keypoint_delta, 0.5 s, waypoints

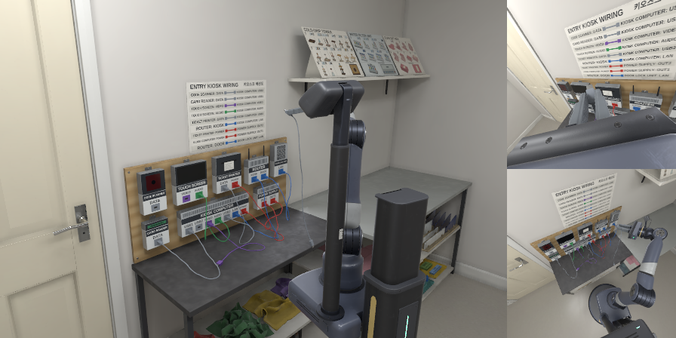R 163 189 1604, -93 23 27, 28 -1 96, 15. Base. Camera 820, 0 27 96, 100 0 0

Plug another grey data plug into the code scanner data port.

R403504459518500379487500351 B500500500
